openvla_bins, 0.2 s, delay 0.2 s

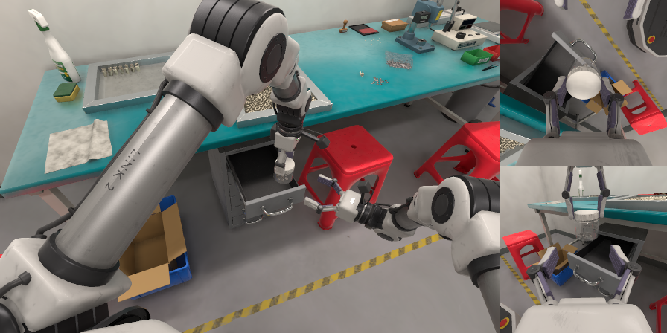R 185 66 742, -84 -40 36, 54 -62 56, 86. L 103 -9 751, 1 68 74, -47 65 -59, 56. Camera 1327, 0 -67 -74

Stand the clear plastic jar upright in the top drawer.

132 130 126 128 128 128 229 122 121 147 128 98 93 123
